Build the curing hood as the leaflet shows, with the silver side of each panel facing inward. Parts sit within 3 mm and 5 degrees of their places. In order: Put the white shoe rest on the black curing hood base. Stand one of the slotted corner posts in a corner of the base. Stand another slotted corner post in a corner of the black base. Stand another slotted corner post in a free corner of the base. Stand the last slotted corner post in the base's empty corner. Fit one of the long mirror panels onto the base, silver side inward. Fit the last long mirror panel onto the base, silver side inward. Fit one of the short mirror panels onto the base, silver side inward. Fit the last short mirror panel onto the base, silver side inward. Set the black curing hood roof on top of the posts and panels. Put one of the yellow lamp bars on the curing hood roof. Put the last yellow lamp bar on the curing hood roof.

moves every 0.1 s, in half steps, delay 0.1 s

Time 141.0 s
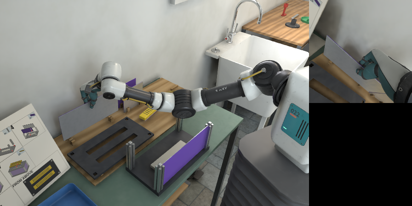C536 R444675483495600503416494554000t515539624i520554625m504552624r487549622l472550609e541662472

R534420434500494500500
R536418431
R535418430500496500500
R536424428500496500500
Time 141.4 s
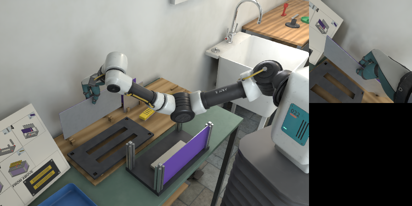C536 R450661471495600503415494552000t515539624i520554625m504552624r487549622l472550609e538661464

R539436423501494498500
R542454418499494497500
R543470412500494500500
R546484406500494500500
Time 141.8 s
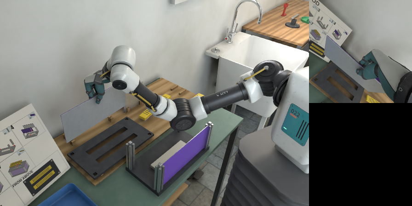C536 R458647452495600503412494548000t515539624i520554625m504552624r487549622l472550609e536658449

R548492403500494500500
R548494403500494500500
R548496403501494498500
R549496401501492498500
